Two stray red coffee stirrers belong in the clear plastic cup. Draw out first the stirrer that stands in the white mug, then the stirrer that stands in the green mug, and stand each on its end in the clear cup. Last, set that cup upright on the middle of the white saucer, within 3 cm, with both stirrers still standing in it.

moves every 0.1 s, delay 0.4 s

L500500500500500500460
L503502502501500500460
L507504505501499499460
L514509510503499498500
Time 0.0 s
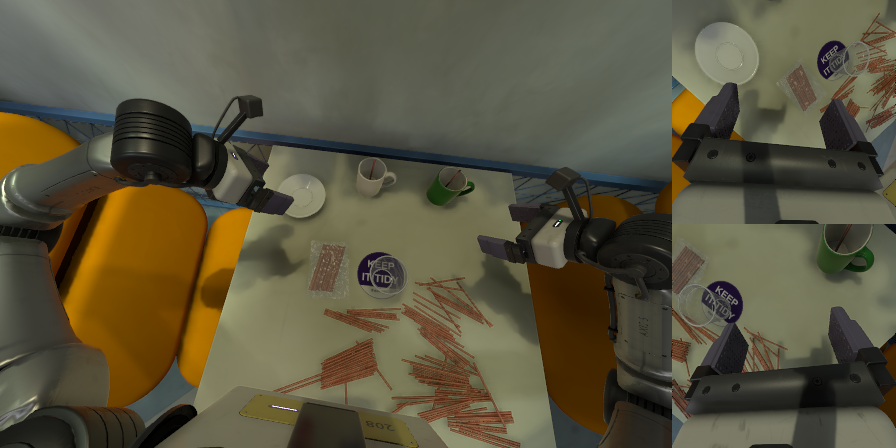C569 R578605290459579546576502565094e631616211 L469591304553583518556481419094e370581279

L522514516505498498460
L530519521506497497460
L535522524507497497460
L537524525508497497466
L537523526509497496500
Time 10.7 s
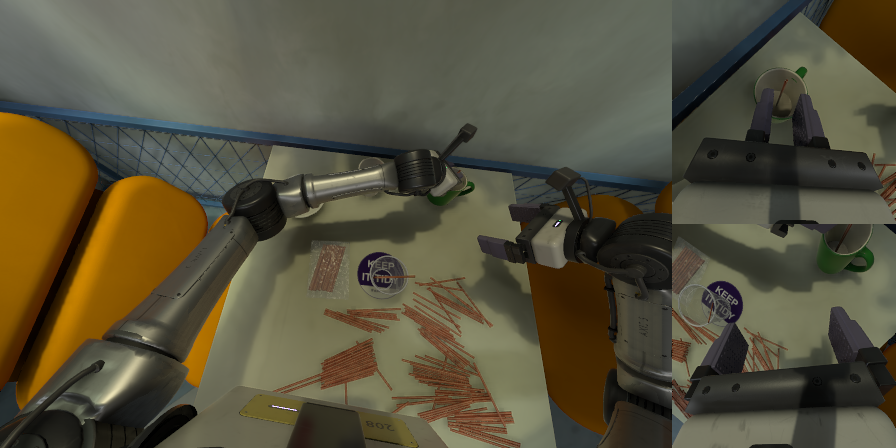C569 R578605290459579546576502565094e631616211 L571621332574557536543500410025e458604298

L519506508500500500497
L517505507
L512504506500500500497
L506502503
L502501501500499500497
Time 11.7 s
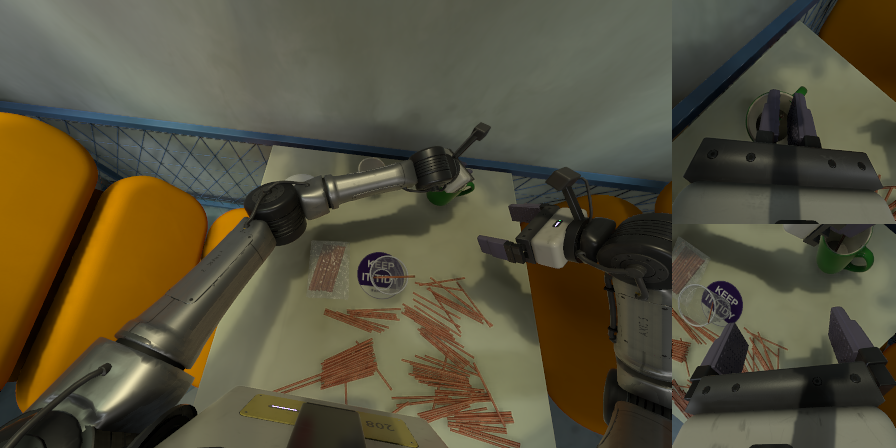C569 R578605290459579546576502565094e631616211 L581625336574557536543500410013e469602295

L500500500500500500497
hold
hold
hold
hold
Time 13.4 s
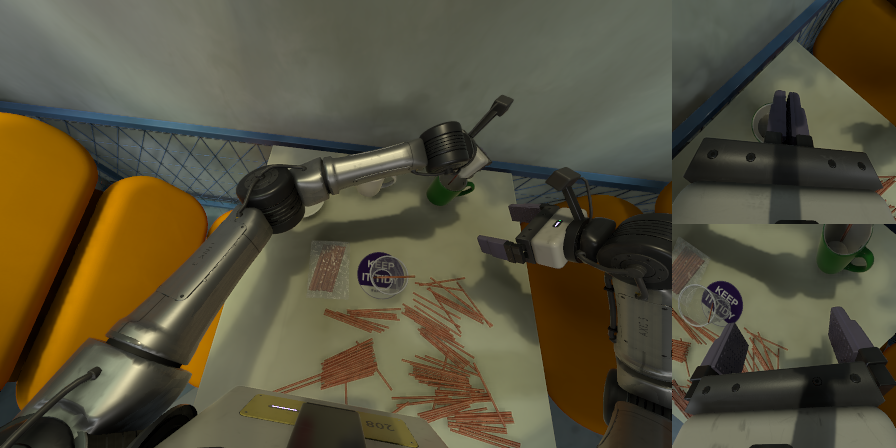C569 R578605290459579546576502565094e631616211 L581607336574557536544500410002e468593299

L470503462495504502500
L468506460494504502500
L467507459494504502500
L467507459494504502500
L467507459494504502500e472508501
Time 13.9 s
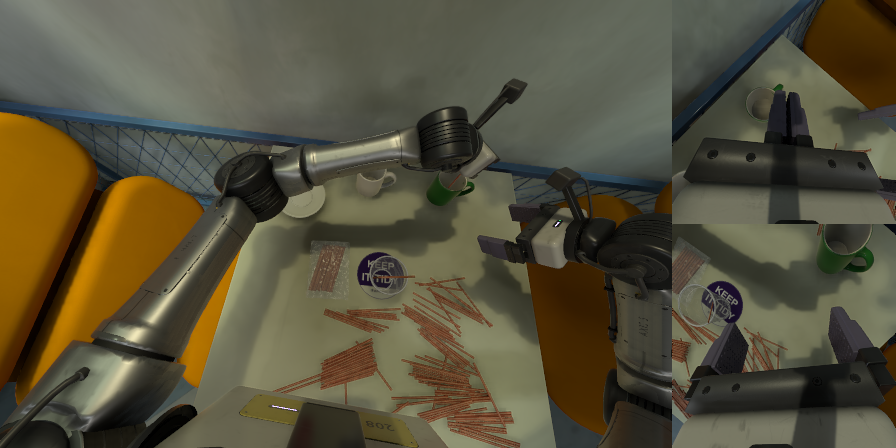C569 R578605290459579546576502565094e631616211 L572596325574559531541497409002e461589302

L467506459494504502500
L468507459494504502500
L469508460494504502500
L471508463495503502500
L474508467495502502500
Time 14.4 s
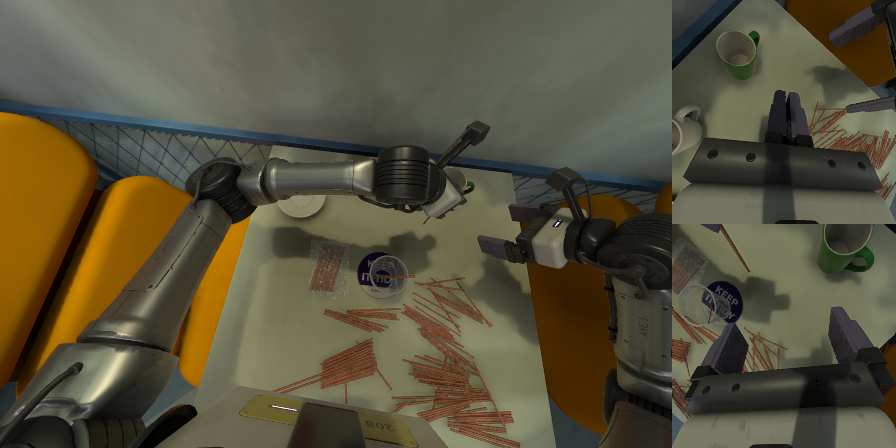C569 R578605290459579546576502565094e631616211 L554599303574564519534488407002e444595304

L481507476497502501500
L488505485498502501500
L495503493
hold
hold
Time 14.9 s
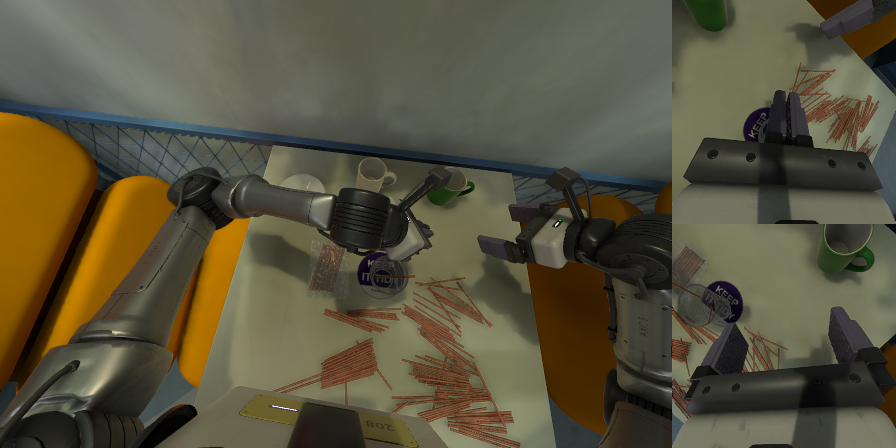C569 R578605290459579546576502565094e631616211 L539603283573568510530481407002e433600302

hold
L500506500
L500515500
L500528500e493516493
L500538500e491521490
L500541500e490524487
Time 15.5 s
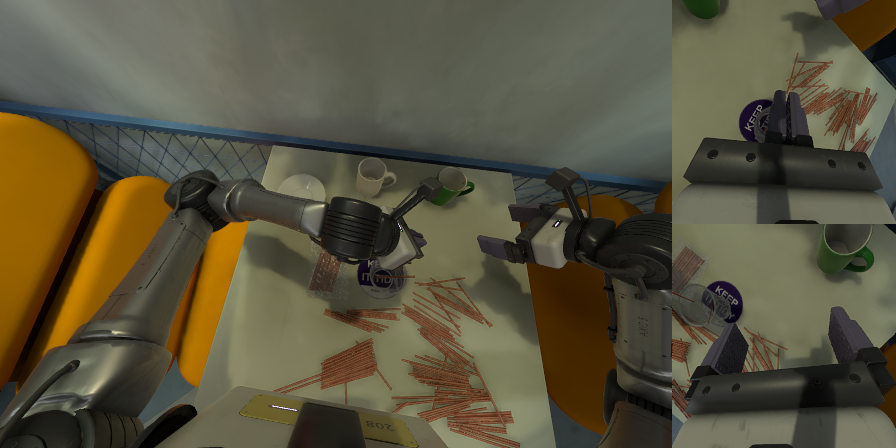C569 R578605290459579546576502565094e631616211 L537604281573568508529480406002e431602301

L500537499e492521487
L500526500e494514491
L499515500500499500536e496508495
L499506500
hold
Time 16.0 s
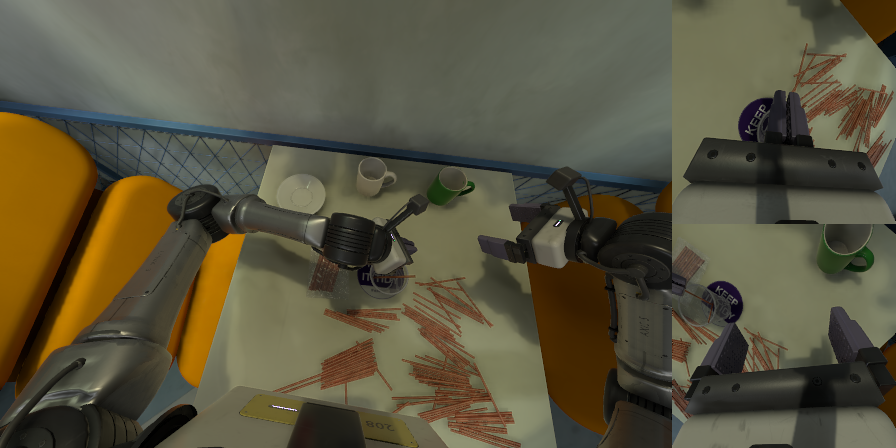C569 R578605290459579546576502565094e631616211 L537619281573568508529480406002e427610297

hold
hold
hold
hold
hold
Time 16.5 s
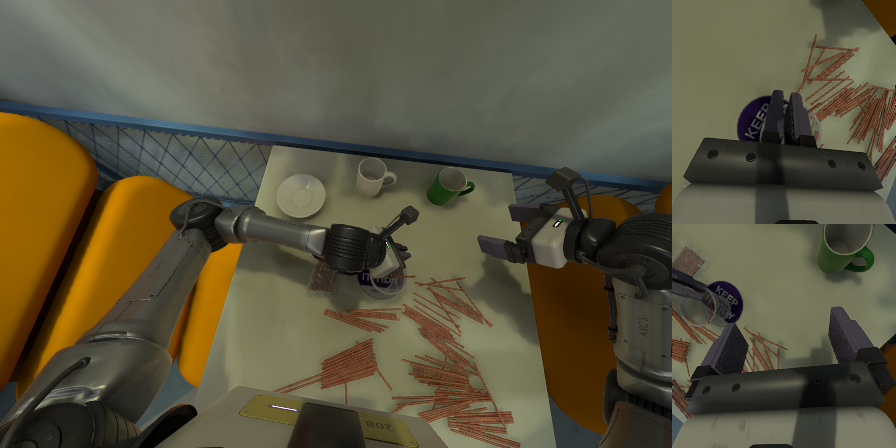C569 R578605290459579546576502565094e631616211 L537627281573568508529480407011e426615294

hold
hold
L494499500
L485498499500501500540
L472498498502503500540
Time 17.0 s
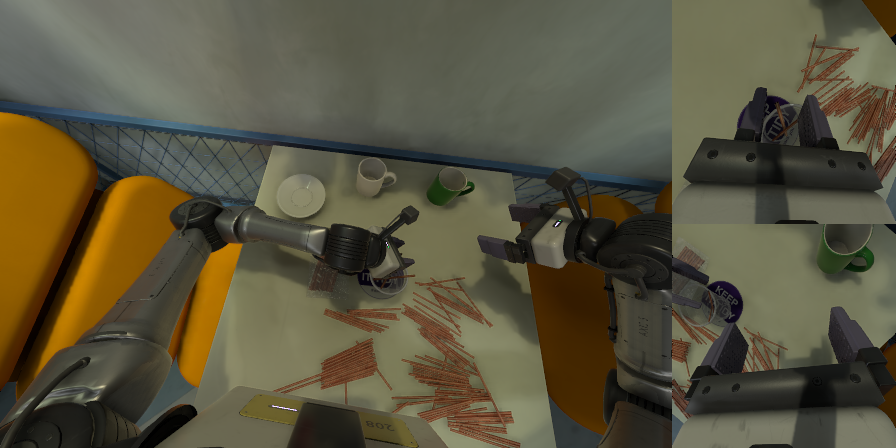C569 R578605290459579546576502565094e631616211 L537627281573568508529480407038e426615294

L461499497505506500540
L458505493507510500540
L462512488509513500540e457490491
L474520482510513500534
L485524479509512501500
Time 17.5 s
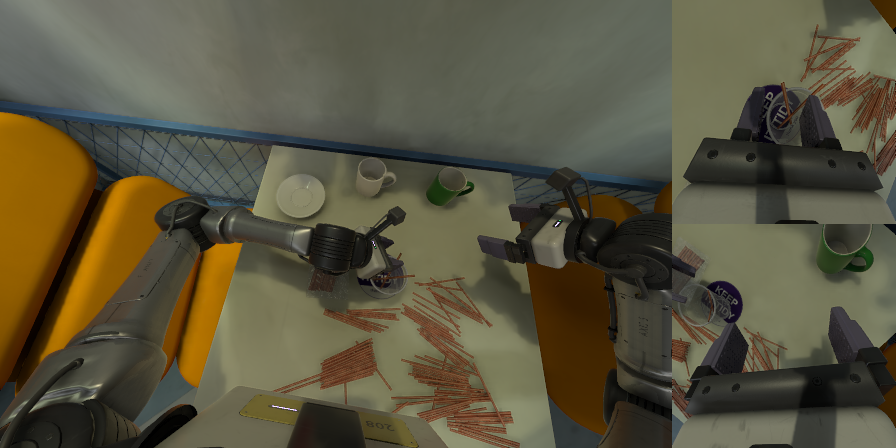C569 R578605290459579546576502565094e630616211 L528626280573568508526482405047e419614294

L494520482506509501500
L498513489503505500500
L499506495
hold
L500500500
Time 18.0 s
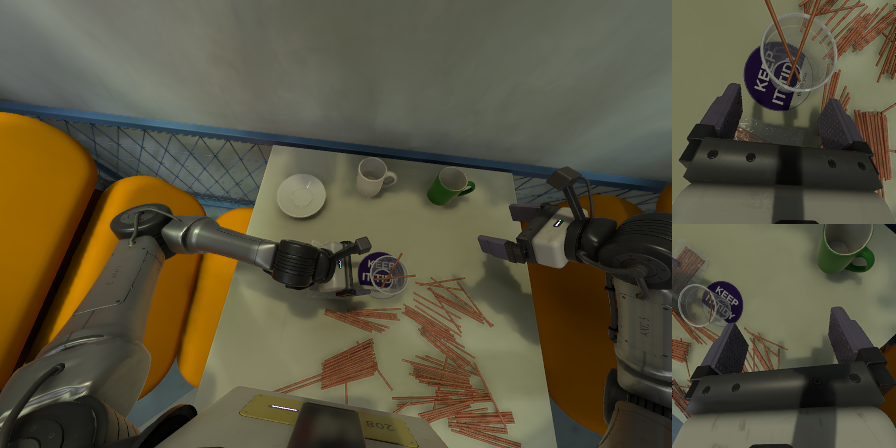C569 R578605290459579546576502565094e631616211 L513634271574568503505498400092e400612288

hold
L501500500
L505502500
L510504501
L517507501
L522510501
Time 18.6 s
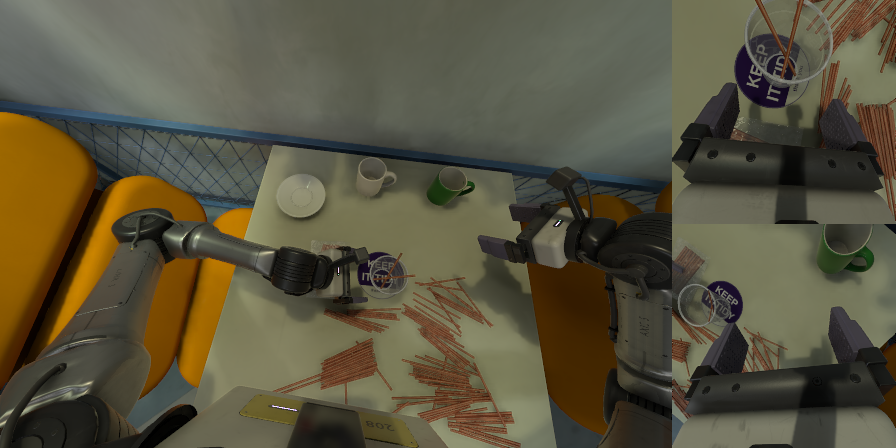C569 R578605290459579546576502565094e631616211 L513637269574567502502500400094e399614286

L524510500e525508503
L523509500500500500497e523506503
L518507501
L512506500
hold
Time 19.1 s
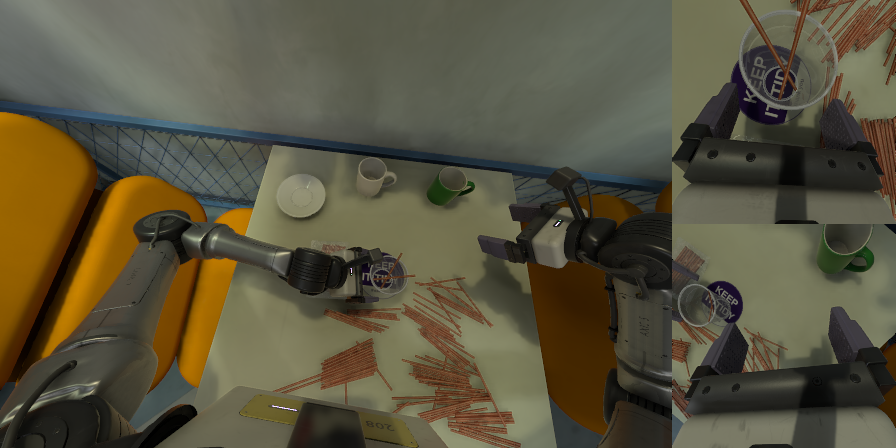C569 R578605290459579546576502565094e631616211 L521640270574567501502500400094e406618287

L501501500500500500497
hold
L500500500500500500497
hold
L500500500500500500497
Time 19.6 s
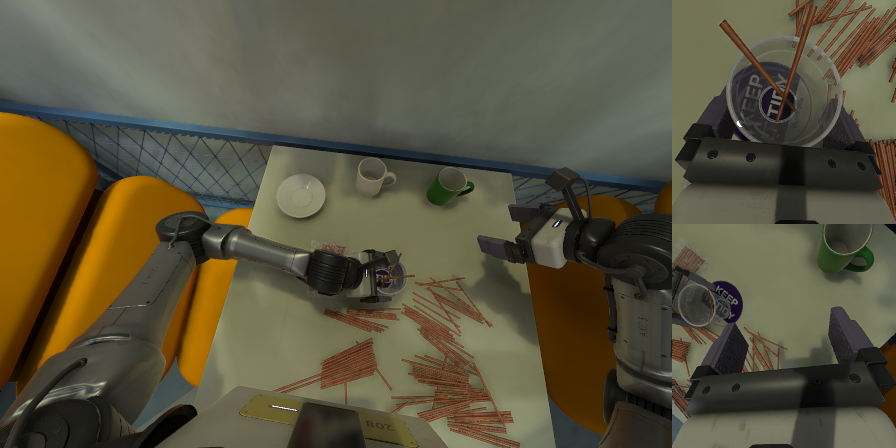C569 R578605290459579546576502565094e631616211 L528644270574567501502500400088e415621288

hold
L500500500500500500497
hold
L500499500
L500496500
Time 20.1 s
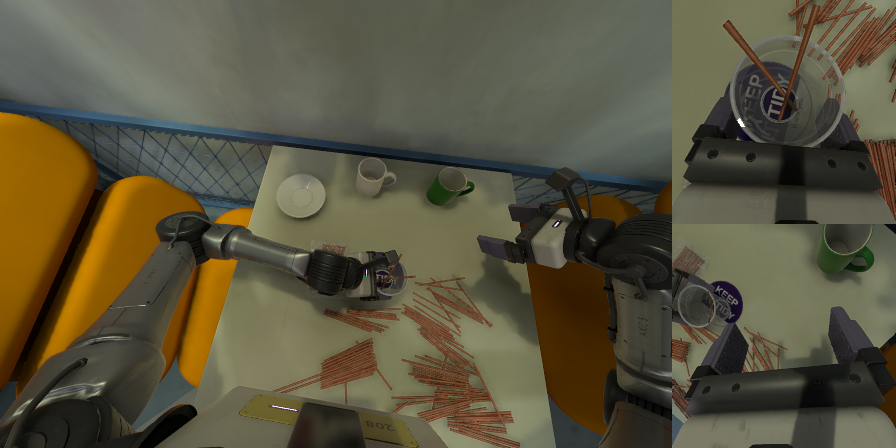C569 R578605290459579546576502565094e631616211 L528644270574567501502500400082e415621288

L499492501
L498486503500499500500
L495481505500497500500
L491481510500495500500
L486484516500493500500
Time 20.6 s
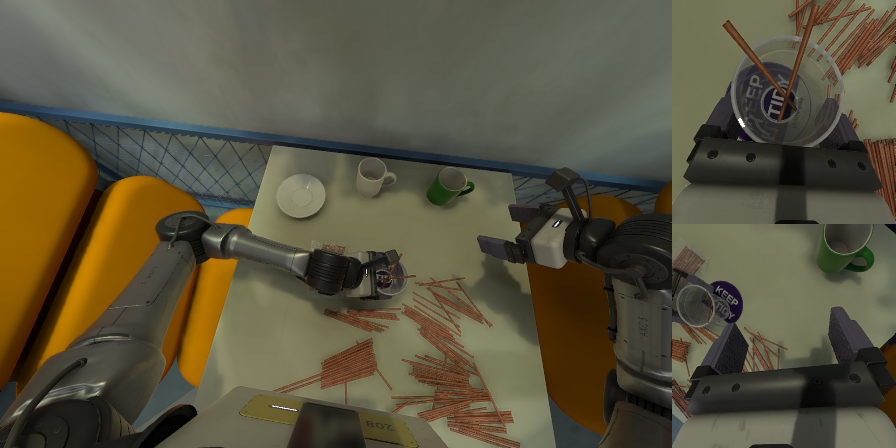C569 R578605290459579546576502565094e631616211 L528643270574567501502500400081e415620288

L480490522501489500500e480492499
L475496527500486500500
L470499532500484500500
L467500536500483500500
L466500537500482500500
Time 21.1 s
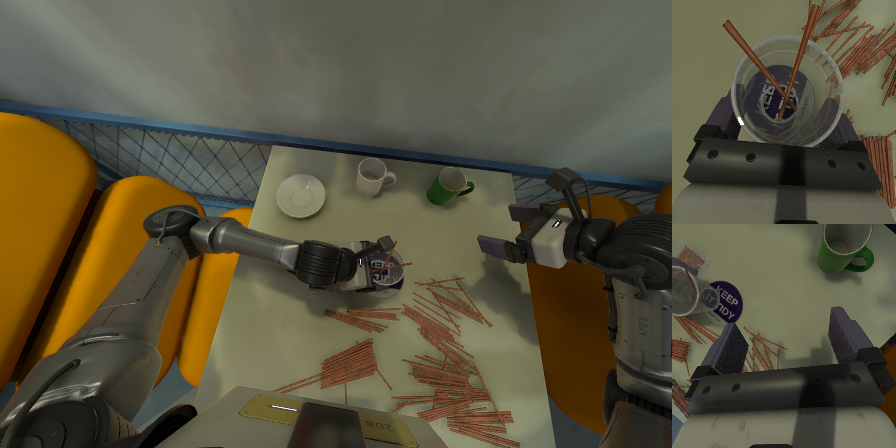C569 R578605290459579546576502565094e631616211 L523634276573567508512500401081e411617290

L466501537500482500500e471493488
L466501537501481500500e474492489
L465500537500481500500
L465500537500482500500
L465501537500482500500
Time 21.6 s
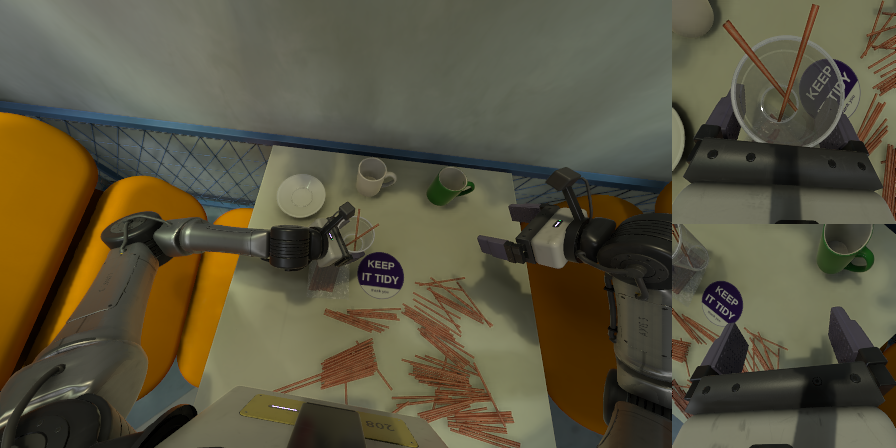C569 R578605290459579546576502565094e631616211 L506633294567567530542500409081e396614284

L466502536500482500500
L467503535500483500500e486493492
L469504531501485501500e488493494
L473505527501488501500
L479506521500491500500
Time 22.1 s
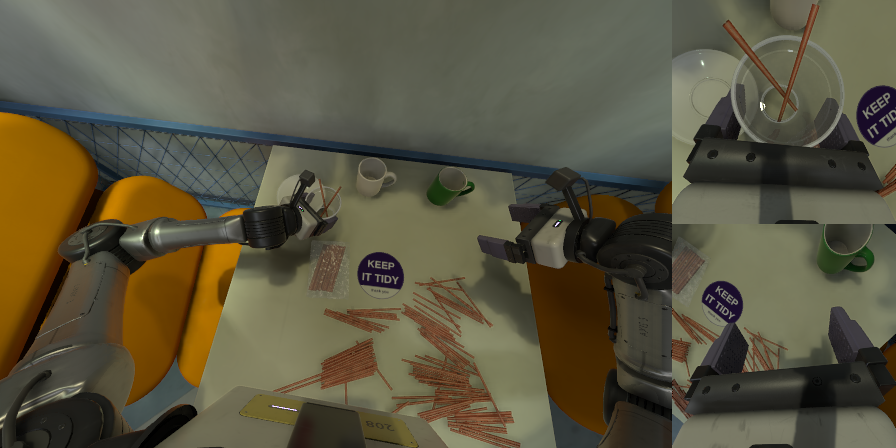C569 R578605290459579546576502565094e631616211 L487633314553567551570499428081e383610278

L484505517500494500500
L489504511500496500500
L494503507500497500500
L497501503
hold
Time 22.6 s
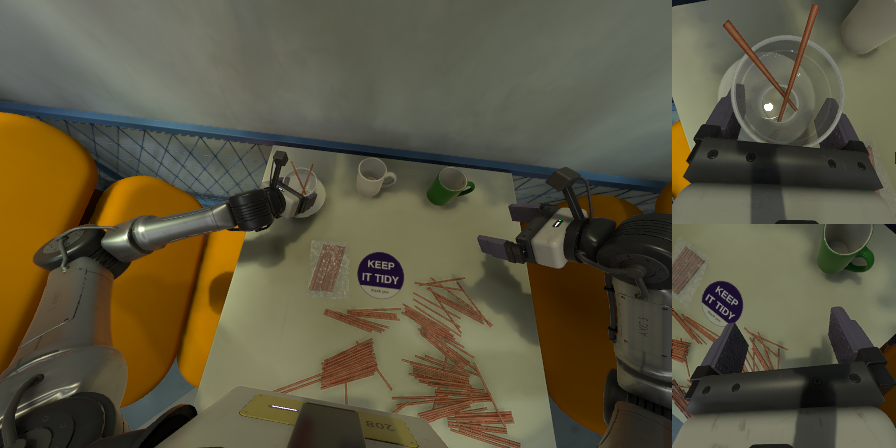C569 R578605290459579546576502565094e631616211 L472636328540567562584500446081e377608274

hold
hold
L500503500
L500505500
L500509501
L500511501
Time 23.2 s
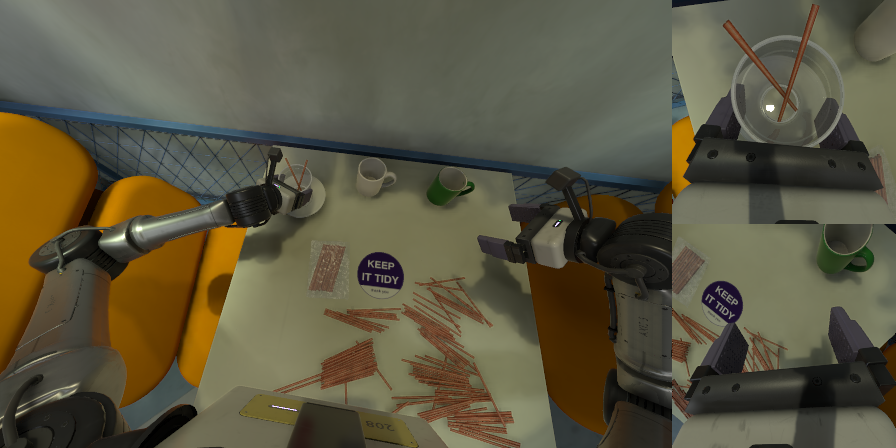C569 R578605290459579546576502565094e631616211 L470637331538567564586500449081e376608273

L500509500
L500505500500500500513
L499503500
hold
hold
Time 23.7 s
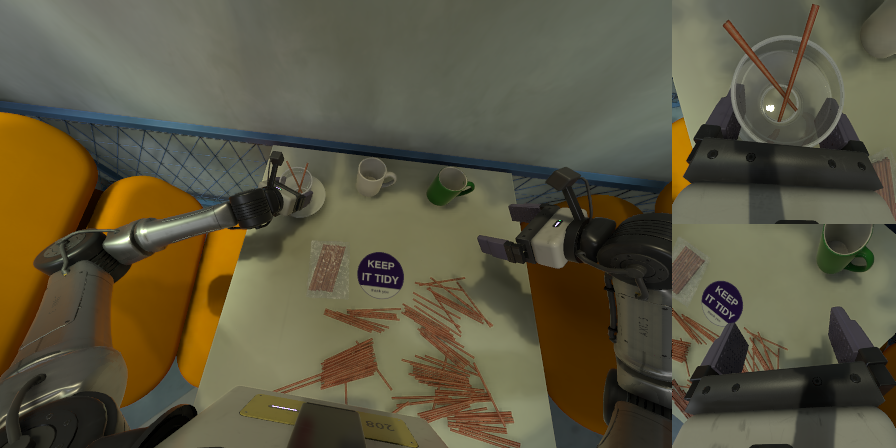C569 R578605290459579546576502565094e631616211 L470641331538567564586500449081e376609272

hold
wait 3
L498498496
L495497491
L490494484
L486489477e482489488
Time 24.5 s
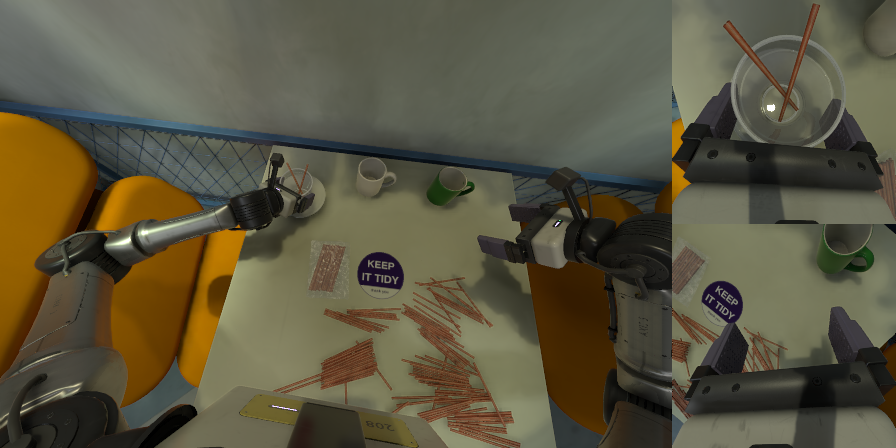C569 R578605290459579546576502565094e631616211 L469642331538567563586500449094e376610272

L484482473e479483488
L483477473
L485474476
L489475480
L493482487
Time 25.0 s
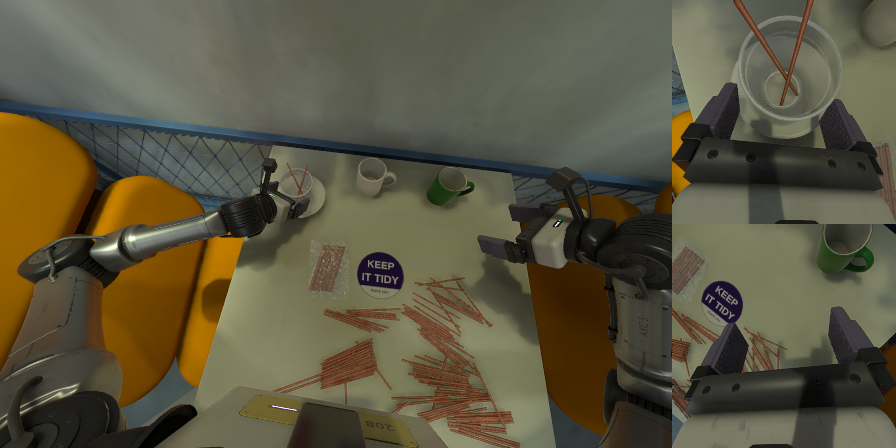C569 R578605290459579546576502565094e631616211 L466639324538567564586500449094e371607268

L496489493
L498496497
L499499499
hold
L500500500
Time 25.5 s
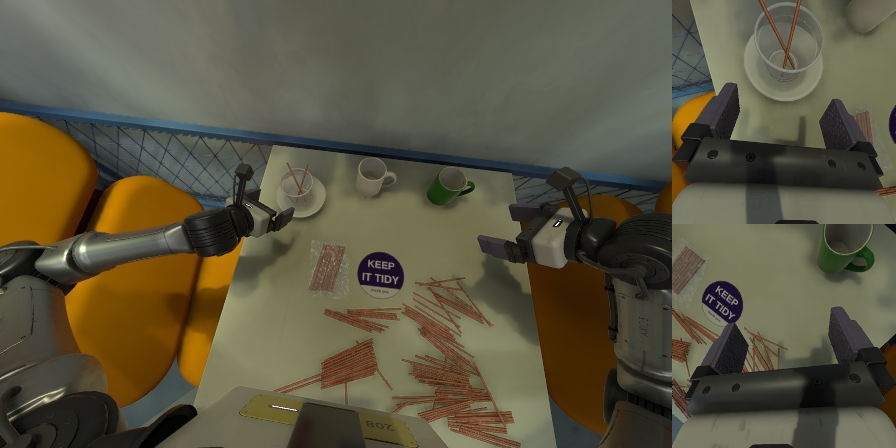C569 R578605290459579546576502565094e631616211 L459627313538567564586500449094e362599263

hold
hold
hold
hold
hold
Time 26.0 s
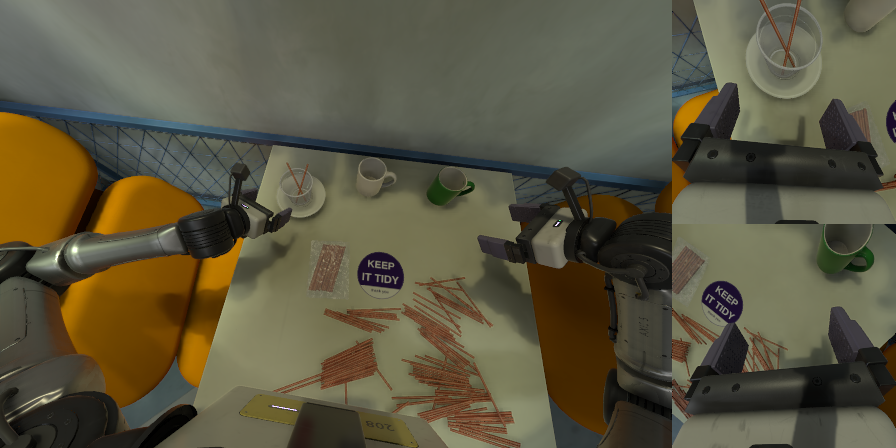C569 R578605290459579546576502565094e631616211 L458626312538567564586500449094e361598262

hold
hold
hold
hold
hold
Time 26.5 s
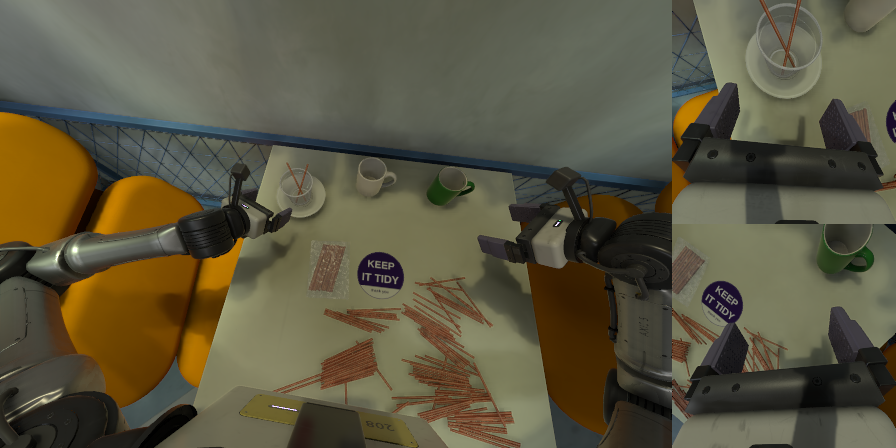C569 R578605290459579546576502565094e631616211 L458626312538567564586500449094e362598262

done
